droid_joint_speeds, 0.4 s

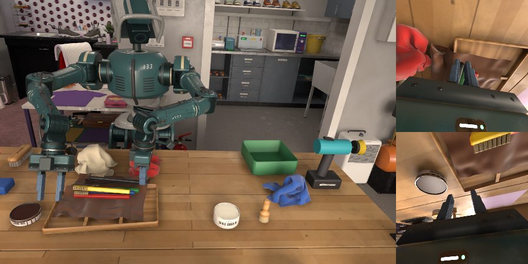R joints 92 18 -101 55 77 -59 44, 706 -149 78, 50 -1 -87, 1 100 -1, 40. L joints 84 19 -85 65 85 -87 -44, 580 99 55, 3 -6 -100, 100 1 3, 12. Torso joints 396. Base. Camera 1351 229 604, -90 5 -43, 3 100 6

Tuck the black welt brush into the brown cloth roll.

[0.00, 0.00, 0.00, 0.00, 0.00, 0.00, 0.00, 0.63, 0.00, 0.00, 0.01, -0.01, 0.00, 0.01, 0.00, 0.93, 0.000, 0.000, 0.000, 0.000]
